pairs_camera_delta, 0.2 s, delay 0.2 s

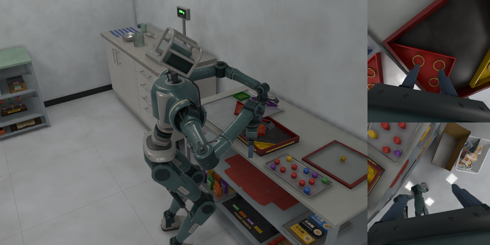R 306 116 1520, 5 86 51, -13 51 -85, 110. L 463 -14 1995, 5 85 52, -31 51 -80, 47. Base. Camera 1118, -5 -85 -52

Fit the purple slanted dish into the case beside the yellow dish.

R: position x=+0 y=+0 z=+0 | L: position x=-1 y=-11 z=-7 rotation rx=-0.5 ry=+0.0 rz=+0.0 | base forward=+0 left=+0 turn_left=+0.0
